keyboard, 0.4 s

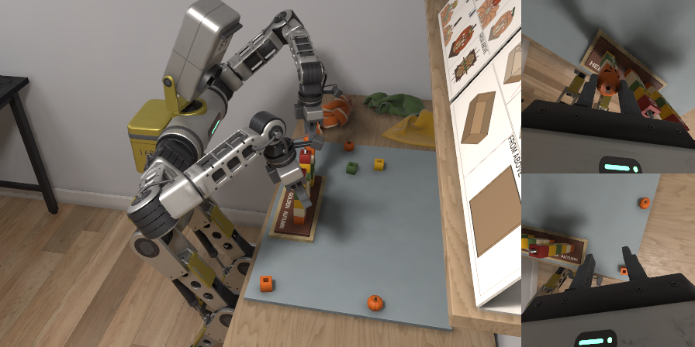R 69 752 941, 36 93 8, 21 0 -98, 47. L 114 824 1299, 1 100 0, 16 0 -99, 35. Base. Camera 1027, -2 59 81, 100 4 0

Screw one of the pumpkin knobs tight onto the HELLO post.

L> e46 x35
